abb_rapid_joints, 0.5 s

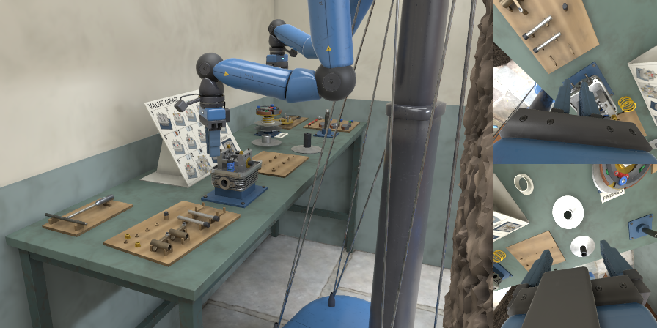R joints 20 28 81 0 -108 -20, 562 -394 265, 0 0 -100, 0 -100 0, 94. L joints 17 -16 117 0 -101 -141, 323 289 169, 0 -1 -100, 83 -56 1, 20. Torso joints 845. Base. Camera -435 1143 484, 58 -76 -30, -80 -60 0
T_ROB_R: MoveAbsJ [20.3,27.6,80.5,0.0,-108.1,-20.3], vmax, fine, tool0;
T_ROB_R: g_MoveTo 94.0;
T_ROB_L: MoveAbsJ [17.2,-16.1,116.6,0.5,-100.5,-141.2], vmax, fine, tool0;
T_ROB_L: g_MoveTo 19.6;
Set_torso [845.0];
Set_base [0.0,0.0,0.0];

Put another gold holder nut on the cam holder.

T_ROB_R: MoveAbsJ [20.3,27.5,80.6,0.0,-108.2,-20.3], vmax, fine, tool0;
T_ROB_L: MoveAbsJ [33.4,-5.1,101.4,-0.2,-96.3,-106.9], vmax, fine, tool0;
Set_base [0.0,-0.1,0.0];
